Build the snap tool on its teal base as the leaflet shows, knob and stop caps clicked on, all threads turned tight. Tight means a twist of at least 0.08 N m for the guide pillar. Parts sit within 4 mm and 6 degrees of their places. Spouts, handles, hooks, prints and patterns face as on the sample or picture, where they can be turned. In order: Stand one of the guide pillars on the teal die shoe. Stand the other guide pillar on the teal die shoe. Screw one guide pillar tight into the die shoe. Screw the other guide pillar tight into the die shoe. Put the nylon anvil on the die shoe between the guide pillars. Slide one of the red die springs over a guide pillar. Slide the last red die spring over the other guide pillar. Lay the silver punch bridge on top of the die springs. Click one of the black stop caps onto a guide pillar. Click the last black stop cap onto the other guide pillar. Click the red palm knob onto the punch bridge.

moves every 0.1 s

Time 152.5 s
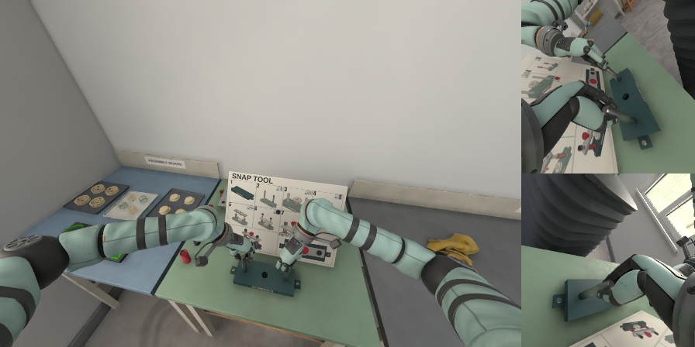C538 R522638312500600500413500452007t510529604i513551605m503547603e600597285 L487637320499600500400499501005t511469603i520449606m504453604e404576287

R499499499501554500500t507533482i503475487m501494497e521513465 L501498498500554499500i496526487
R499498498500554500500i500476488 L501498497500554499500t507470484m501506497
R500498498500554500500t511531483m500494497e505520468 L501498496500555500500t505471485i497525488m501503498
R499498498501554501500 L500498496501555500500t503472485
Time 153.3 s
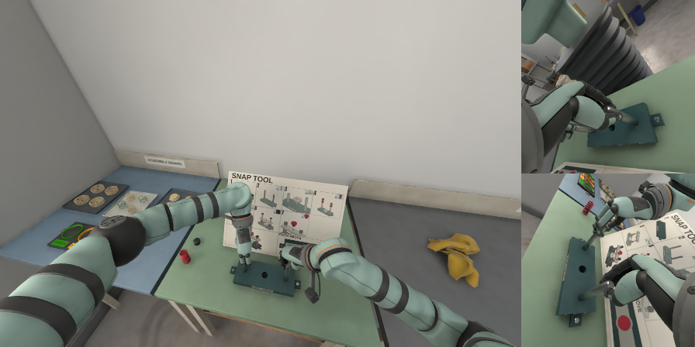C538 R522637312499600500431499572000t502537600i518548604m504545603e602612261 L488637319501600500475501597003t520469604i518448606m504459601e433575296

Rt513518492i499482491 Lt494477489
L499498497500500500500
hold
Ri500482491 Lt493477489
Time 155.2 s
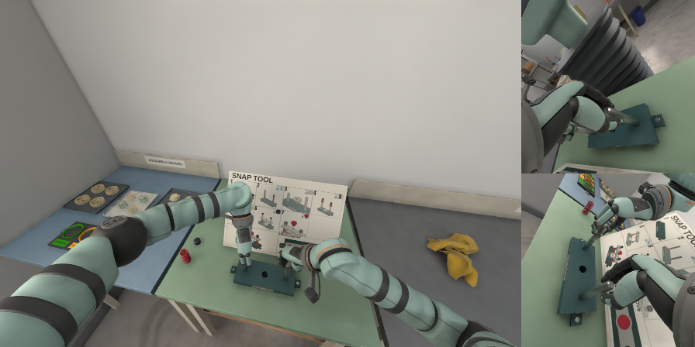C538 R522637312500600500431499572016t506526603i518556605m503553604e602612263 L489637320502600499475502597018t517476604i516444606m504447604e434576297

Rt507495502 Lt496501500m500496501
R499498499500497500500t502500501 L499499499501497501500m500500501
R499498498500492500500 L499499498501493501500
R499499498500478500500 L498498498501480501500
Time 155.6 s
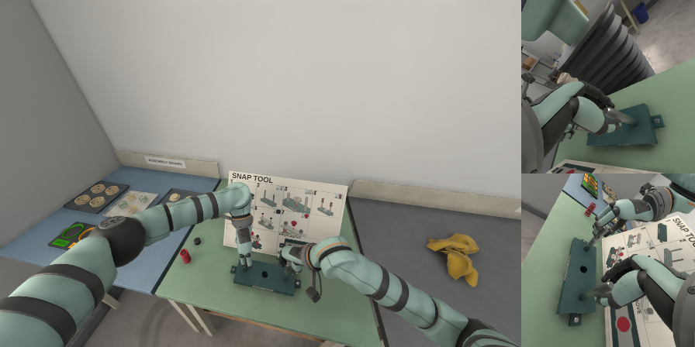C538 R522637312500600500427500568022t513522605i518556605m503556605e603611263 L488637320500600500470501595022t513478604i518444605m504443605e432576296

R499499498500461499500e515475522 L498498499501462501500
R499499499500452500500 L498499499500452500500
R499498500500450500500e502477531 L498499500500449499500
R500498500500449500500 L498499500500448499500
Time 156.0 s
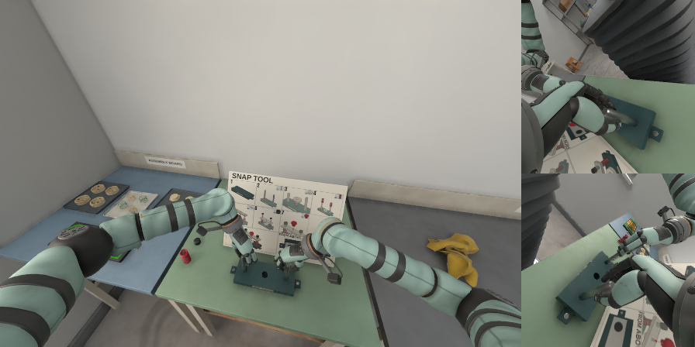C538 R522637312500600501400500509021t513522605i518556605m504556605e607600274 L488637320499600500417499556021t513477604i518444605m504443605e415578291

R500498499499448500500e484487534 L498498499500449499500
R500497499499448500500 L498498499501449500500
R500497499499449500500 L498499498501449500500
R500498500500462500500 L500498498500463498500
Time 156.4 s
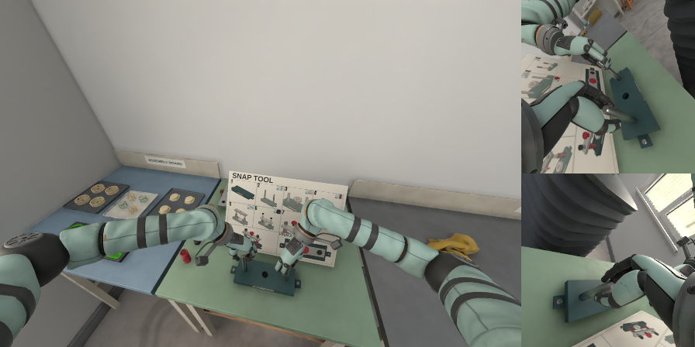C538 R523637312500600500423500436021t513522605i518556605m504556605e599594289 L487637320498600500402498481021t513477604i518443605m504443605e402574286

R499498500500483500500 L501497498500484498500
R500498499500496500500
Rt500501500 Lm500501500
Rt500506500i500495500m500496500 L500499499500500500500t500496500i500504500m500505500
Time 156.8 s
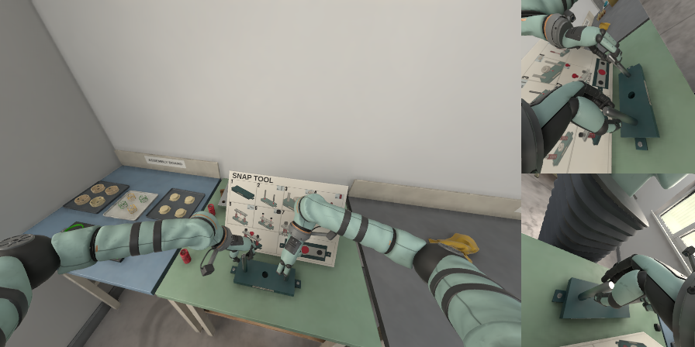C538 R523637312500600500434500425021t513523605i518556605m504556605e597593292 L488637319500600500405500468021t513477604i518443605m504444605e401574285

Lm500505500
Rt500505500i500495500m500496500 Lt500496500i500504500m500506500
Rt500500499i500495500m500496500 Lt500496500i500499500m500506500
Rm500496501 Lt500496500i500499500
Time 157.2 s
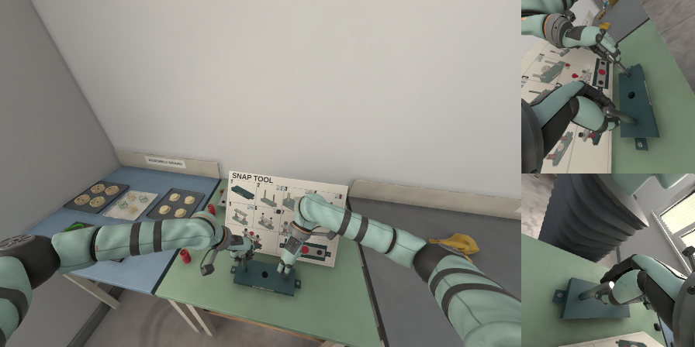C538 R523637312500600500434500425012t513526605i518551606m504551605e596593292 L488637320500600500405500468012t513473604i518446605m504450606e401574285

Rt500501499i500498499m500498500 Lt500496500m500501499
Rt501517495i499490496m500497498 Lt500495498i500504499m500503498
Rt503529488i499482492m500493496 Lt501486495i500511497m500507497
Rt505536481i498477488m500490494 Lt503478490i499517494m500510496
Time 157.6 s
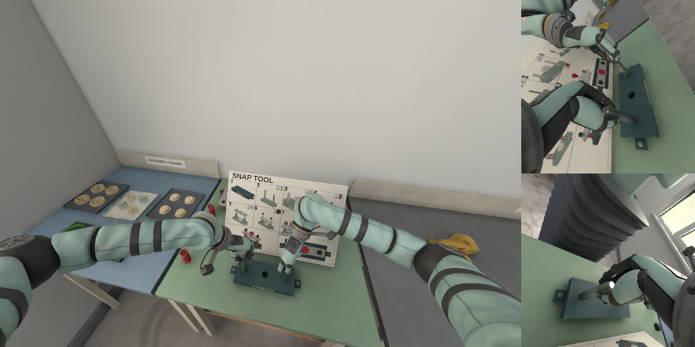C538 R523637312500600500434500425006t513529604i522546604m503548604e596593292 L488637320500600500405500468008t513470604i518447605m503453605e401574285

Lt503477490i499516494
R498498498500514500500t505533482i494482491m501489494 L499499498500514500500t503476489i499516494
R497498498500535500500i496481490 L499499499500535501500t503473487i499518493m501507497
R497499499500548500500e522512469 L500499499500548500500t502475488i499517493
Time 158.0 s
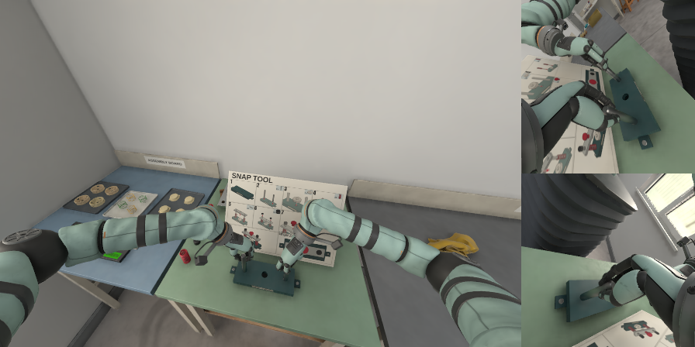C538 R523637312500600500413500452005t508530603i519545604m502550605e600595288 L487637320498600500400498501005t515469604i517447605m503456604e402573287

R497499500500553500500t510531483i497484491 L501498498500553499500i499518492m501505497
R496498501501555500500t511529485i498486492e517513467 L501498497499554499500t499473486i500521491m500505497
R496498502501555500500t513528487i498488494e509517468 L501498496499555499500t498471484i500523490
R497498502501554501500t514527487m502487494e499523471 L501498496500555500500t496471484i501524489m500502499
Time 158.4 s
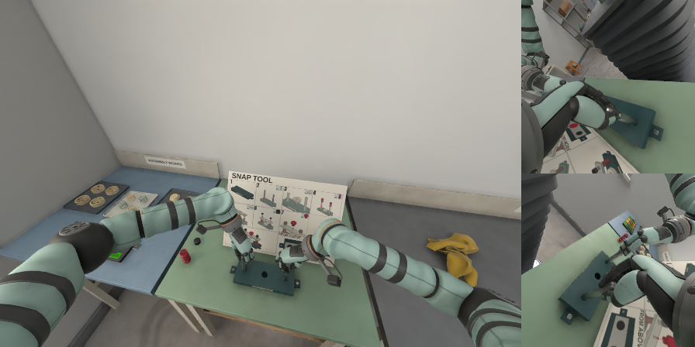C538 R522638311501600500405501531001t504532602i520541603m502551605e608601273 L488637320500600500433501574000t521466603i519448605m503461602e418576293

R497497503501555500500t513525489m502490496 L501497496501555500500t494473485m501500500
R497496501501543501500t512523490i497495497 L501497495501542500500t491477487i497521490m500497501
R497496501501521501500t512519492i496497498 L500496495500520501500t488480489i498518492m500494502
R497496502501506500500t514516494i497499499 L499496496501506501500t486483491i498516493m500491504
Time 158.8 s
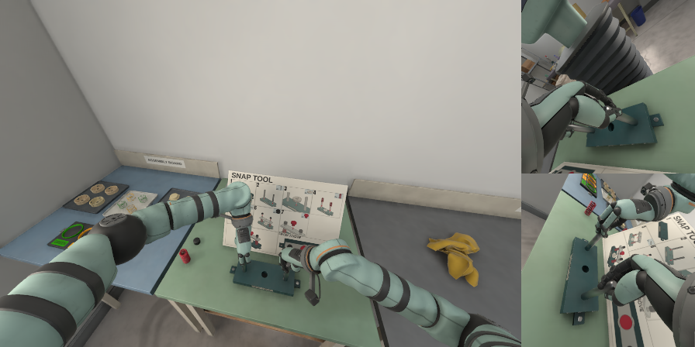C538 R522637311499600499430500572000t500535601i518538601m503552605e603610264 L488637320500600499475501597000t524464602i519449605m504465600e433574297

Rt514515495i498498499m501491497 Lt492485493i498514495m500495502
Rt515515495 Lt492486494i499513495
R499498499500500500500 L499498498500500500500t492487494
hold
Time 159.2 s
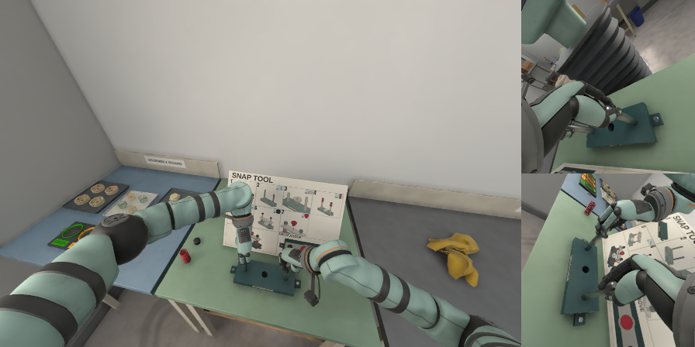C538 R522638311499600499431500572000t499535601i518538602m503552606e603610264 L488637320501600499476501597000t525464602i518448605m504465600e434574297

L499498498
hold
R499498499 L499498498500500500500
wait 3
Rt511510497m501493497 Lt495491497i499510497m500497502
Rt503503500i500499500m500498500 Lt498497499i500503499m500499500
Rt500499500i500501500m500501500 Lt500501500i500499500
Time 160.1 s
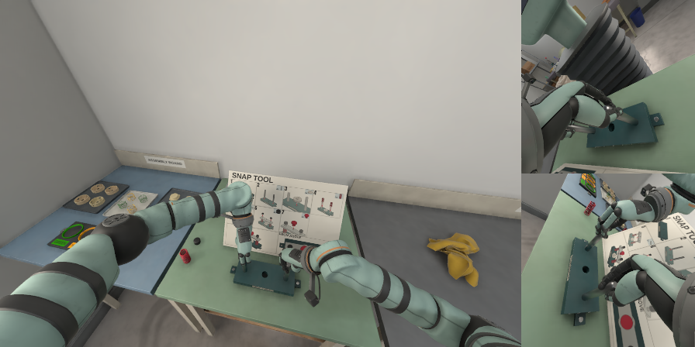C538 R522637311499600499431500572000t498534601i518538602m502554606e604610264 L489637320501600499476501597000t526465602i518447605m504465600e434575297

Rt500499500i500502500m500501500 Lt499501500i500499500m500498500
Rt501498500i500503500m500502500 Lt499502500i500498500m500497501
Rt501498500i501504501m500502500 Lt498502500i500498500m500496501
Rt504492501i501511502m500505499 Lt495508501i500494500m500487503
Rt510488503i501519503m501506499 Lt491513502i500494500m500481503
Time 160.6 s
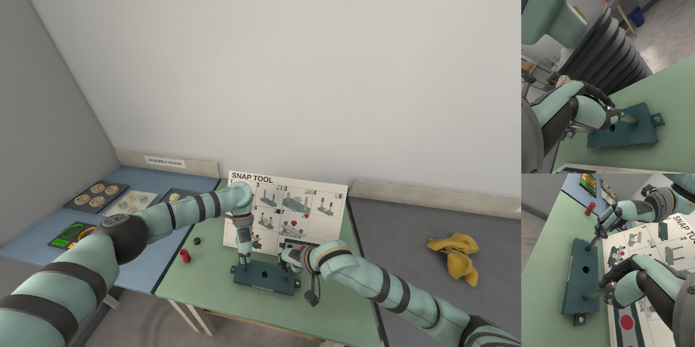C538 R522637311499600499430500572010t500528602i519544602m502558606e604610264 L489637320501600499476501597008t524471602i518442605m504459601e434574297

Rt511490503i500521503m501503499 L498499499t489515502i500497500m499478504
Rt509495502i499517502m501499500 Lt489509501i500501500m499478503
R500497499t505498501i499504501 L498497499t494502501m499492502
R500488501501500499500t503500500i499498500 L499488497501500501500m500500501
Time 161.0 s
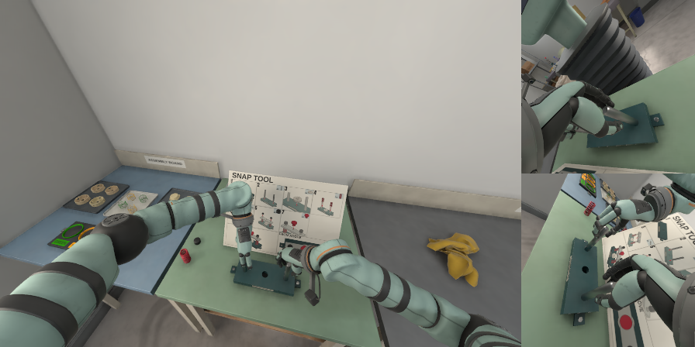C538 R522636311500600500431500572027t511520604i518562605m503559605e604610264 L488636320501600499476501597029t513481604i518442605m503437605e434574297

R501480503t502500500i500496500 L499480496501499501500m500505501
R503476503500501500500i500497500 L498478497501497500500
R509476503499501501500t501495501i500503501m500504500 L496480497500495500500
R524477506497500501500t501490500i500509500m500509499 L492481496500490500500
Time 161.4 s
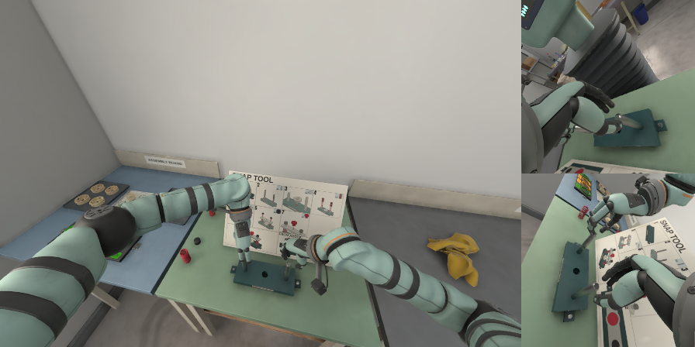C538 R526627313499600499431500572029t512518605i518560606m503560605e606605269 L488628319500600500470500595025t513480605i518442605m503442605e430569298

R537479509496500501500m500509500 L487482493500485500500t500503500i500497500m500497500
R544481508496500500500e533467486 L483484491500482500500t500509500i500491500m500491500
R547482506496500500500t500498500m500502500e530468480 L481485490500482500500m500491500
R547483504498501501500 L479485490500482500500
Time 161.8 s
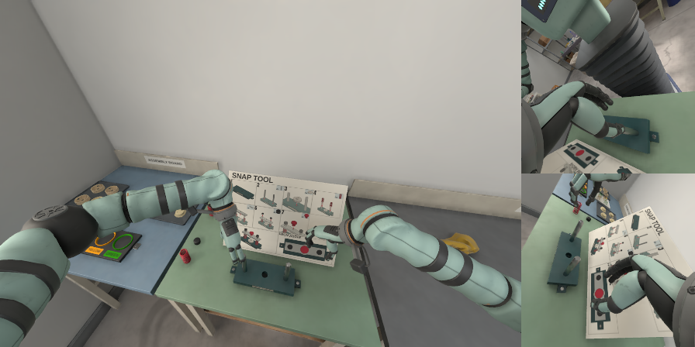C538 R546619316498600493431503572044t513511604i518568605m503568605e620590263 L480621315499600501445499584041t513487605i518434605m503434606e415566295

R548484502499503500500 L478486490500482500500
R548485498500505500500e520473466 L477487489500483500500
R548485494501506499500e515480461 L476486490500483500500
R548485491502507499500e511485458 L475485490500482500500
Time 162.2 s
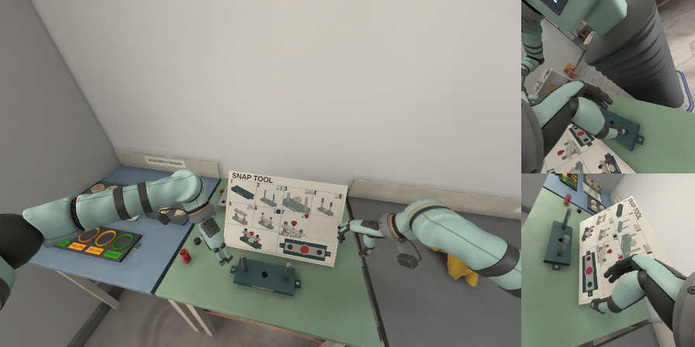C538 R568612316497600494437502577044t513511604i518568605m503568605e630579247 L470615312499600502425498566043t513489605i518433605m503432606e399562287

R548485489502507499500e506492458 L475483490500482500500
R548486488502507498500e502498460 L474482490499482500500
R548486488503508498500 L473481491499482500500e472482474
R548486489502508498500 L473480492500482499500e474481472
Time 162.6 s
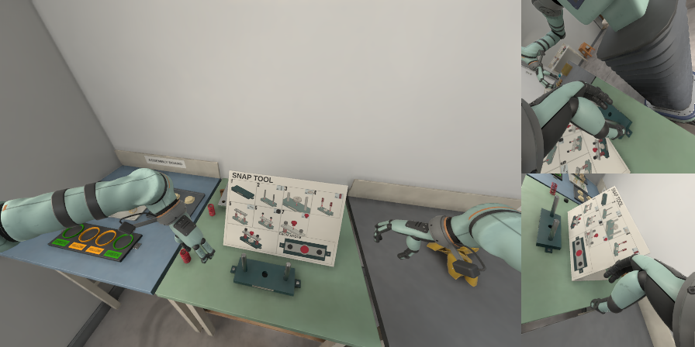C538 R589606311497600499446499584044t513511604i518568605m503568605e631577229 L458607308499600501409498542043t513489605i518433605m503432606e385556276

R548486490501506498500 L474479492500483499500
R548486491501505498500 L474480493499483499500
R548485493501504498500 L476480493499482499500
R547486495500503498500 L478481494500482500500
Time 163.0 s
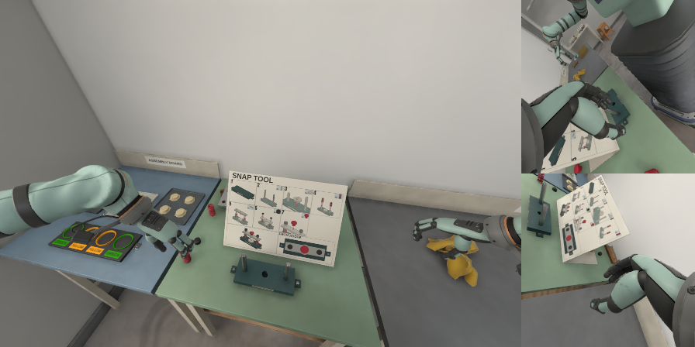C537 R610600308499600501451498587044t513511604i518568605m503568605e630575219 L448599306500600501401500515043t513489605i518433605m503432606e375548263

R542488496 L478483494500483500500
R531491497e501498501 L479484494499483500500
R519494498499501499500 L481484494499482500500
R508497498 L482485494500482500500
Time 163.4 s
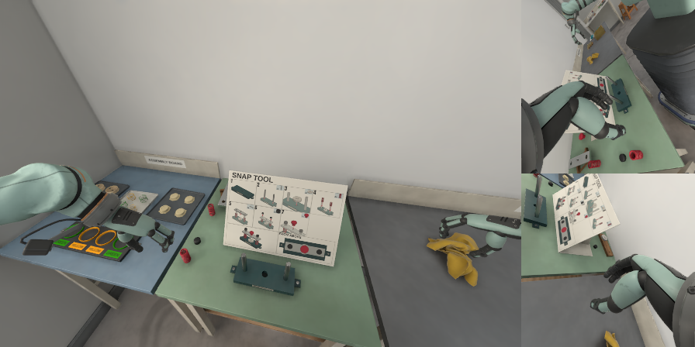C538 R622596307499600500452500588044t513511604i518568605m503568605e630573219 L439592303500600500401500488043t513489605i518433605m503432606e369541250

R502498498500501499500 L482486494500483500500
L483487495500484499500
L485488495500485499500
L490491496500489500500
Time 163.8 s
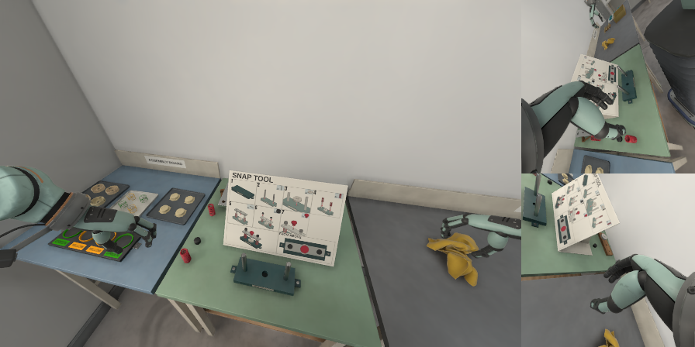C537 R622596307500600500453500588044t513511604i518568605m503568605e630573219 L432587302500600501407500465043t513489605i518433605m503432606e367536238

L494494498499493500500
L497497499
hold
hold
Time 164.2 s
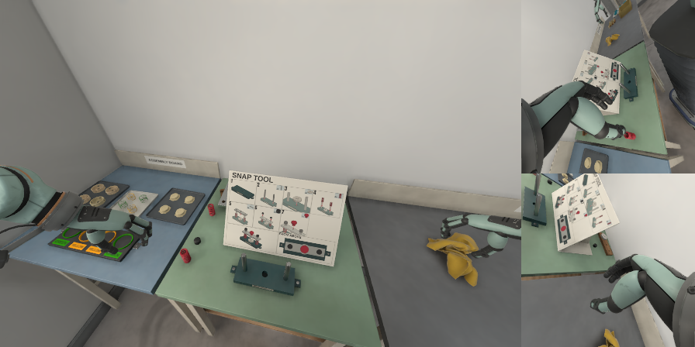C538 R622596307500600500453500588044t513511604i518568605m503568605e630573219 L431586301500600500408500461043t513489605i518433605m503432606e367535235

hold
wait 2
B498498503
B494494511
B489489523
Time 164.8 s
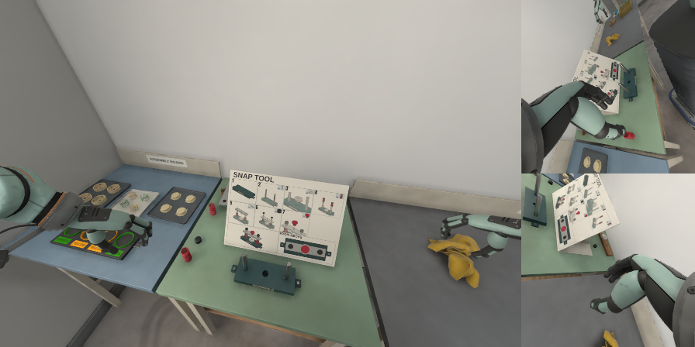C538 R623596307500600500453500588044t513511604i518568605m503568605e631573218 L431586301501600499408500461043t513489605i518433605m503432606e368534235

L502497497501500501500 B483483534
B478477544
R504500497 B474472553
B470468561
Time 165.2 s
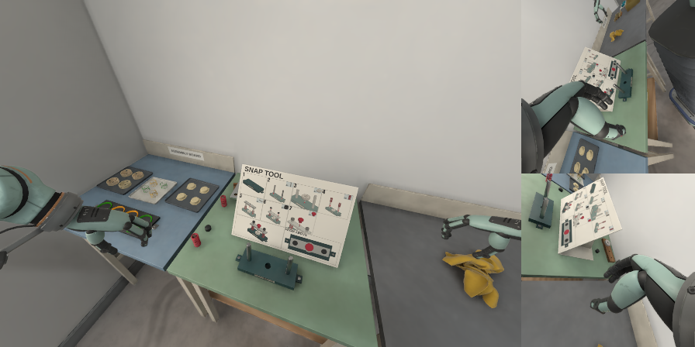C538 R623596307500600500453500588044t513511604i518568605m503568605e631573218 L431586301500600500408500461043t513489605i518433605m503432606e368534235

B467465567
B466462572
B464460575
B463459576
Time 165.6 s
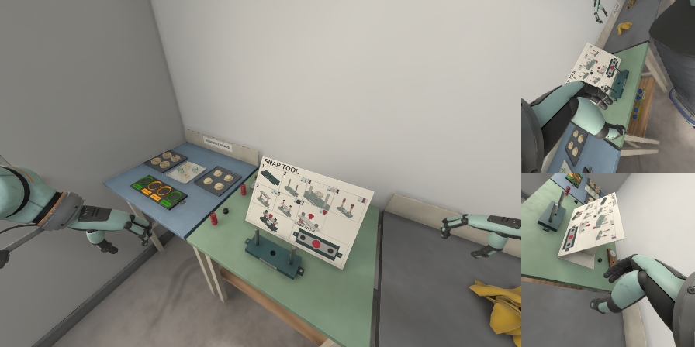C537 R623596307500600500453500588044t513511604i518568605m503568605e631573219 L431586301500600500408500461043t513489605i518433605m503432606e368535236

B464459576
B465460574
B466463570
B469466565
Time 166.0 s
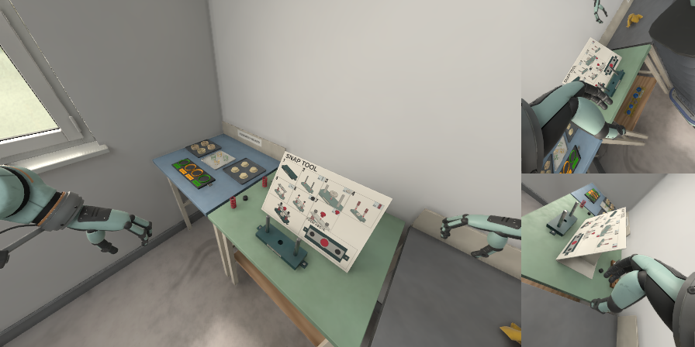C537 R622596308500600500453500588044t513511604i518568605m503568605e630573220 L431586302500600500408500461043t513489605i518433605m503432606e367535236

B472470558
B476474549
B481480539
B486485529
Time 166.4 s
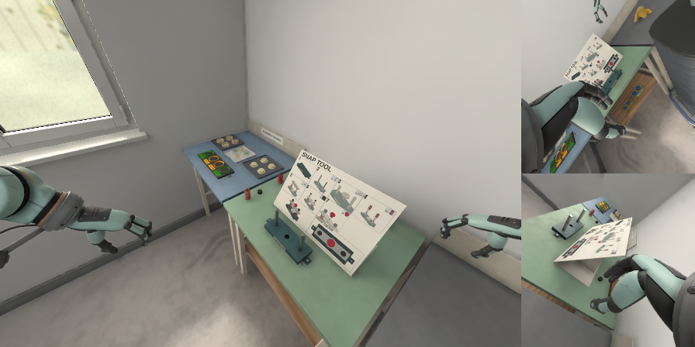C537 R622596308500600500453499588044t513511604i518568605m503568605e629573220 L431586302499600501408500461043t513489605i518433605m503432606e366535236

B491491518
B496496508
hold
hold
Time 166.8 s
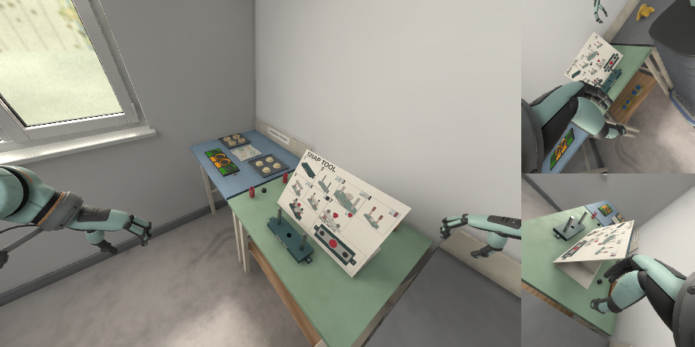C537 R622596307500600500453500588044t513511604i518568605m503568605e630573219 L431586301500600500408500461043t513489605i518433605m503432606e367534236

hold
hold
hold
hold
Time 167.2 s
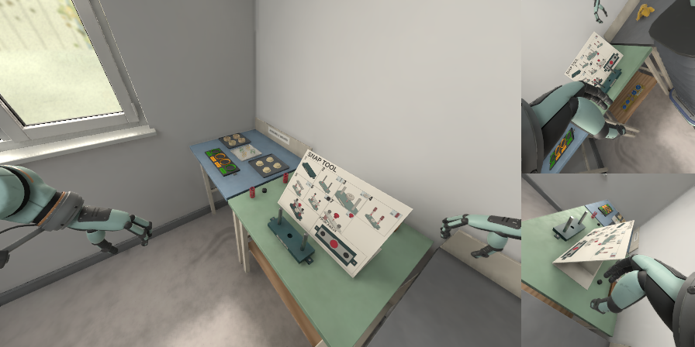C538 R623596307500600500453500588044t513511604i518568605m503568605e630573219 L431586301500600500408500461043t513489605i518433605m503432606e367534235

R500502499 L500502499e499505501
R499508500e501502498 L499509500e499513501
R498513500e501505498 L498515500e499520501
R499518500e500512499 L499519500e498525501
